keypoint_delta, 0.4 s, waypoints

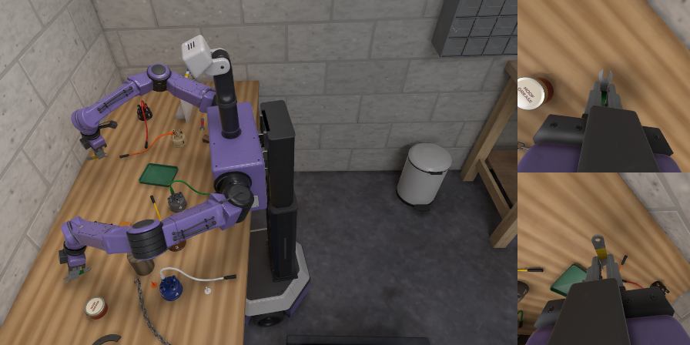R -711 1005 1061, -18 98 14, -70 -22 68, 14. L -706 1124 592, -36 90 -22, -50 1 86, 14. Base. Camera 1186, -4 74 68, 100 6 0

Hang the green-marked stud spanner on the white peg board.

R500500500496499503503501497 L502394512507496470481479474 B500500500
